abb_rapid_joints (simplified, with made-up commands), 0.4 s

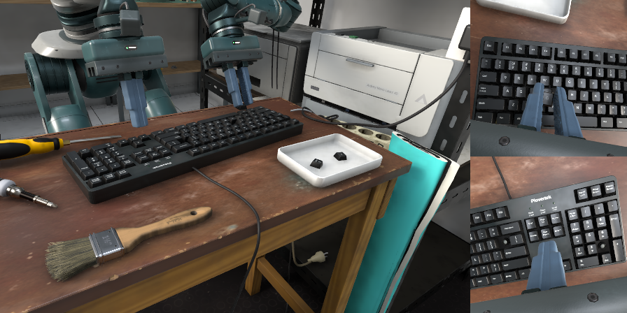R joints 94 39 -111 113 -113 68 82, 459 -141 73, 30 -1 -96, -2 -100 0, 0. L joints 53 33 -72 118 -149 88 66, 460 81 65, 52 -8 -85, -16 -99 -1, 14. Torso joints 293. Base. Camera 921 -359 289, -64 60 -49, 65 75 7
T_ROB_R: MoveAbsJ [93.7,38.8,-110.9,113.3,-112.8,68.5,81.9], v10, fine, tool0;
T_ROB_R: g_MoveTo 0.0;
T_ROB_L: MoveAbsJ [52.8,33.4,-72.1,118.0,-148.6,87.5,65.6], v10, fine, tool0;
T_ROB_L: g_MoveTo 14.1;
Set_torso [293.0];
Set_base [0.0,0.0,0.0];

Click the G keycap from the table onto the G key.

T_ROB_R: MoveAbsJ [93.7,38.9,-110.9,113.3,-112.8,68.4,81.9], v10, fine, tool0;
T_ROB_L: MoveAbsJ [52.3,26.2,-73.1,112.8,-153.0,92.8,73.0], v80, fine, tool0;
T_ROB_L: g_MoveTo 10.4;
